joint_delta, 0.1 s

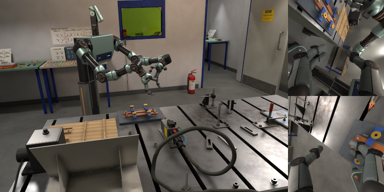R joints 43 3 72 20 -84 120, 728 -192 201, 49 29 -82, -33 -81 -49, 67, tips 0 -43 145, 12 42 146, -12 41 147. L joints 54 -3 46 61 -110 93, 596 10 249, -30 -83 -48, -12 -47 88, 50, tips 0 34 145, 12 -33 147, -12 -33 147. Torso joints 774. Base. Camera 1370 -1574 707, -44 83 -34, 89 46 -4

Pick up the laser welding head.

R501527503593607503501t500500500i500501500m500500500 L540463456421482485501t500500500i500499501m500499501 B500500500
